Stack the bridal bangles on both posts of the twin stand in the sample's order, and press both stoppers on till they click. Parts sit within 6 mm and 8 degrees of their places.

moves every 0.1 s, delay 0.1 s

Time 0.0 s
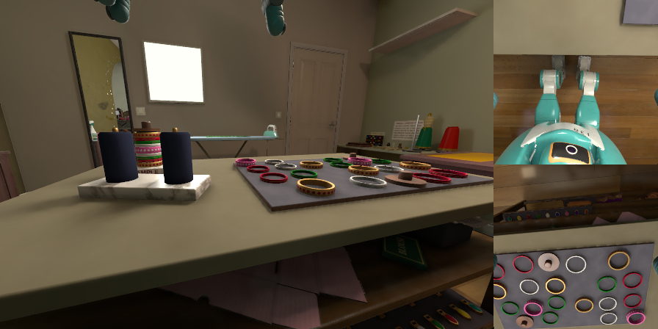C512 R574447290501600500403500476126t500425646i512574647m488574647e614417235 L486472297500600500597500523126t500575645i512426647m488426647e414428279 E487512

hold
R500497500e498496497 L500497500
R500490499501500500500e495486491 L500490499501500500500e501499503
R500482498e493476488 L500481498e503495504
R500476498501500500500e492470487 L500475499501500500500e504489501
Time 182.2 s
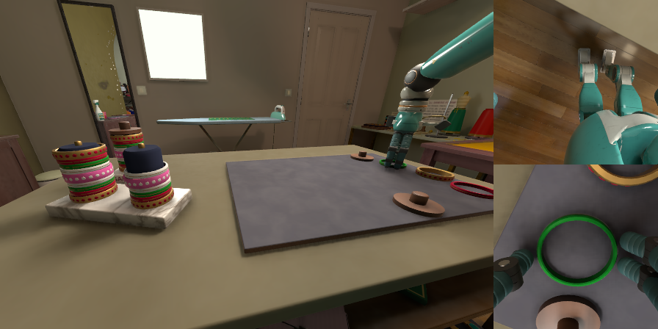C520 R613547372500600500434500425070t500456646i512543646m488543647e609456304 L428476247500600500583500556126t500575645i512426647m488426647e376452205 E466520

hold
Rt500505500i500495501m500495500
hold
Rt500505500i500495500m500495500
R500501501t500505500i500495500m500495500
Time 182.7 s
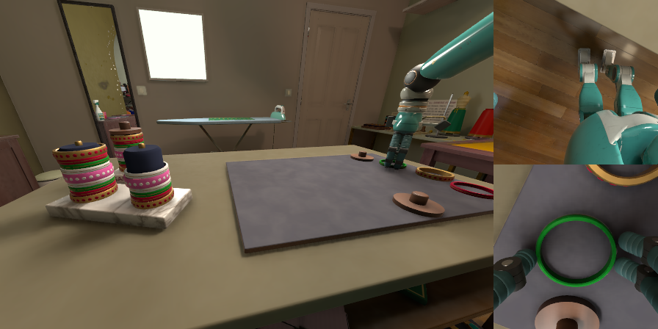C520 R613547372500600499434499425064t500460646i512542646m488540647e609456304 L428476247500600500583500556126t500575645i512426647m488426647e376452205 E466520

Rt500499500i500495500m500500501
Rt500501500i500499500m500499500
Rt500502500
hold
Rm500498500
R500500501i500499500
hold
Rm500497500
hold
R500500500
R500499500
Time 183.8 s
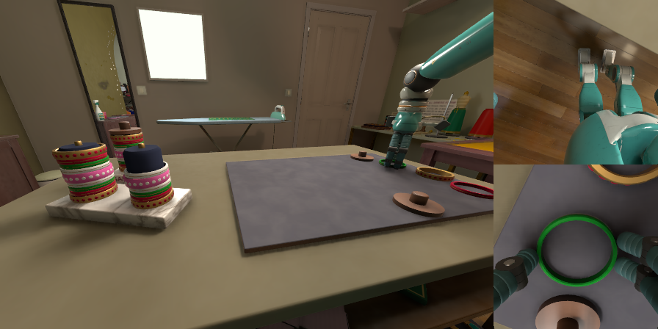C520 R613547372500600500434500425063t500461646i512541646m488540647e609456304 L428476247500600500583500556126t500575645i512426647m488426647e376452205 E466520

R500498500
R497493499
R491487497
R480482493
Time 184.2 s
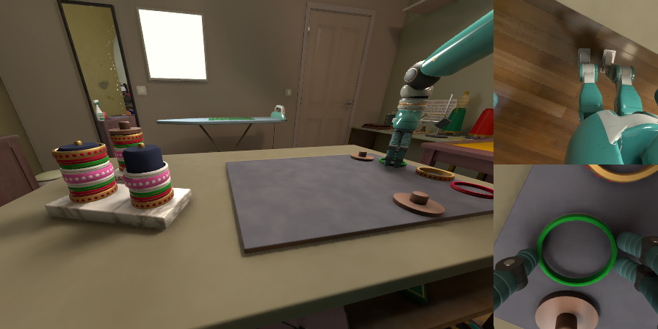C520 R611544372500600500434500425063t500461646i512541646m488540647e609454303 L428476247500600500583500556126t500575645i512426647m488426647e376452205 E466520

R467480487
R456479484
R451480482
R450482482499500501500
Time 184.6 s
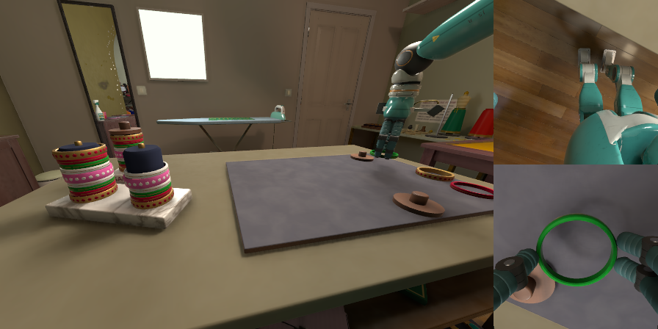C520 R594535366501600501434501425063t500461646i512541646m488540647e611447298 L428476247500600500583500556126t500575645i512426647m488426647e376452205 E466520

R450483482
R450484482
R450485482
R450486482499499500500
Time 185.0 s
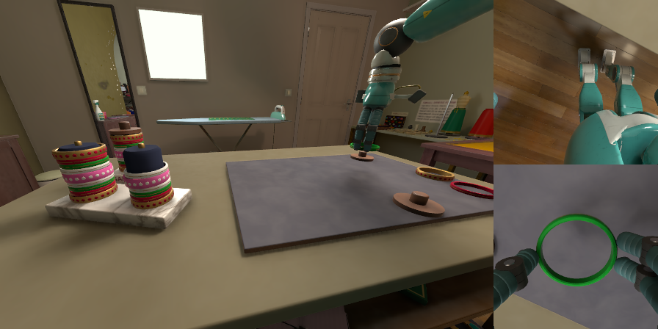C520 R572528358500600501434501425063t500461646i512541646m488540647e611445297 L428476247500600500583500556126t500575645i512426647m488426647e376452205 E466520

R449487482
R449487482
R450487482
R449488482
